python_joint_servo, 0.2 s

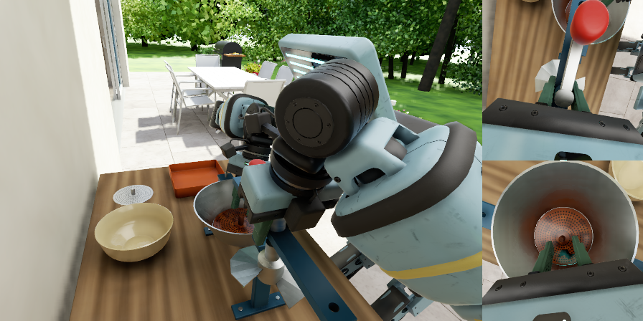R joints 142 21 -75 111 95 -93 -120, 457 -8 166, 26 19 -95, 54 -84 -2, 36. L joints 147 43 -68 85 -61 111 -34, 506 225 290, 0 -34 -94, -100 0 0, 28. Torso joints 254. Base. Camera 660 491 544, -32 -84 -43, -94 34 4
right.servo_j([2.470, 0.372, -1.309, 1.941, 1.663, -1.620, -2.103])
right.gripper.move(0.036)
left.servo_j([2.573, 0.754, -1.181, 1.481, -1.069, 1.944, -0.585])
left.gripper.move(0.028)
torso.move(0.254)
base.move(0.000, 0.000, 0.000)

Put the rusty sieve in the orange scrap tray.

right.servo_j([2.440, 0.370, -1.338, 1.951, 1.621, -1.592, -2.100])
left.servo_j([2.576, 0.752, -1.180, 1.477, -1.068, 1.947, -0.585])
left.gripper.move(0.000)
